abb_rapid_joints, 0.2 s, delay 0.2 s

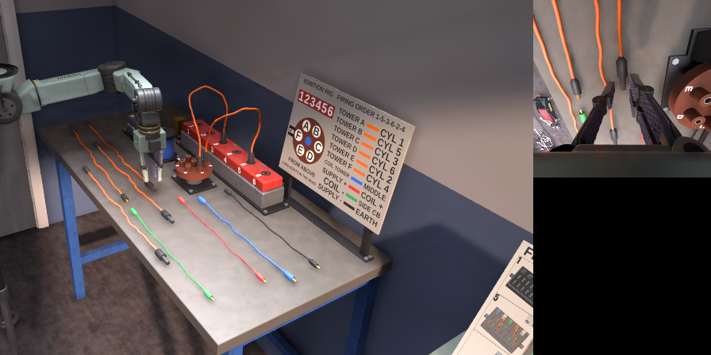R joints -2 97 81 98 -98 -98 -9, 574 -379 57, 0 0 -100, 100 3 0, 23. Torso joints 602. Base. Camera 76 -1790 909, 47 73 -50, 86 -51 7
MoveAbsJ [-2.3,96.7,81.0,98.4,-98.1,-97.7,-8.7], vmax, fine, tool0;
g_MoveTo 23.4;
Set_torso [602.2];
Set_base [0.0,0.0,0.0];

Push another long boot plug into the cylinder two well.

MoveAbsJ [-3.6,96.2,81.2,100.0,-97.6,-97.3,-10.4], vmax, fine, tool0;
g_MoveTo 29.4;
Set_base [0.0,-0.1,0.0];
